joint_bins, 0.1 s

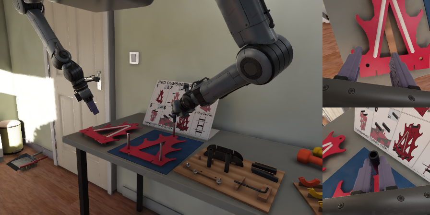R joints 14 33 -63 90 -3 -11 -149, 444 -16 138, 54 65 -53, 77 -64 0, 15. L joints 46 79 -121 116 8 -25 -113, 255 354 127, 38 -18 -91, -43 -90 0, 52. Torso joints 652. Base. Camera -415 -477 400, 82 52 -24, 54 -84 4

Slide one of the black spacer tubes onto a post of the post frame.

129 126 128 125 128 130 128 27 128 128 128 128 128 128 128 142 128 128 128 128
